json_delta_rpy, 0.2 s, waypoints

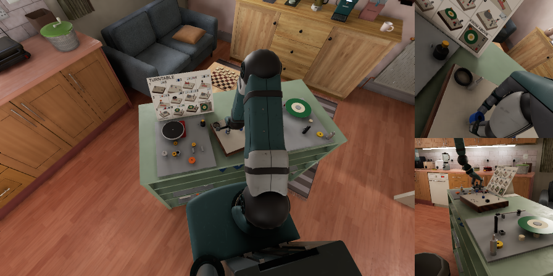R 538 -86 93, -9 2 -100, 97 -20 -9, 4, tips 15 34 125, 15 62 125, 7 44 63. Base. Head -13 58. Camera 7 158 942, 51 -12 -85, -22 -98 0

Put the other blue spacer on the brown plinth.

{"arm": {"position": {"x": 0.1, "y": 0.1, "z": -5.1}, "rotation": {"roll": 0.2, "pitch": -0.1, "yaw": 0.0}, "grip": 0.00, "thumb": {"thumb_x": 1.1, "thumb_y": 12.5, "thumb_z": -3.8}, "index": {"index_x": 2.0, "index_y": -12.6, "index_z": -3.9}, "middle": {"middle_x": -0.1, "middle_y": 0.0, "middle_z": -0.1}}, "base": {"forward": -0.2, "left": 0.0, "turn_left": 0.0}}
